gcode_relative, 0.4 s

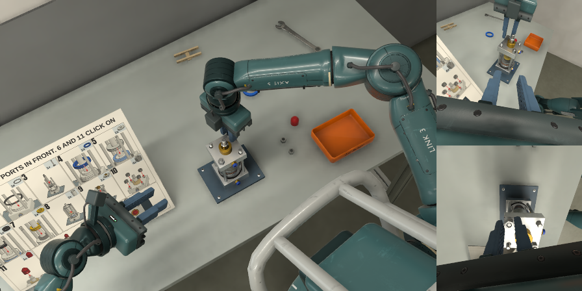R 516 -35 155, 1 1 -100, -96 -27 -1, 18. L 422 180 223, 30 -83 -47, -94 -34 0, 28. Base. Camera 43 138 1019, 46 -14 -88, -47 -88 -11

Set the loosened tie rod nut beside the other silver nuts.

T1 G91 G1 X0.0 Y0.0 Z0.0 A0.0 B0.0 C-0.2 S0.2
